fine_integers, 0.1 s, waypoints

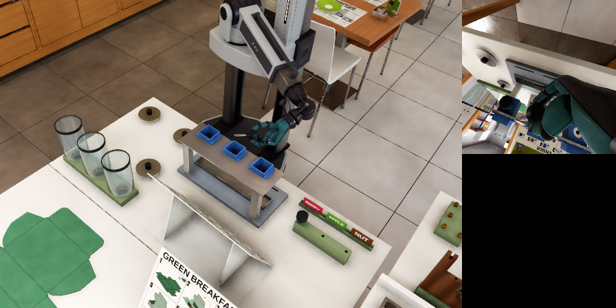R 430 384 932, 86 -44 24, 28 2 -96, 31, tips 15 21 122, 24 66 123, 6 69 123, -8 28 64, -17 31 56. Base. Camera 1425 1010 2067, -55 -40 -73, -64 77 6
42975,38388,93173,-6896,13502,-15764,3145,1475,2074,12189,2374,6554,12302,648,6885,12339,-802,2832,6398,-1690,3082,5632,0,0,0

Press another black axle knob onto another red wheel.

42901,39105,92573,-10493,12016,-15766,1716,1605,3243,12005,2255,6032,12184,618,6215,12142,-814,2868,6277,-1641,3006,5835,6,-52,0
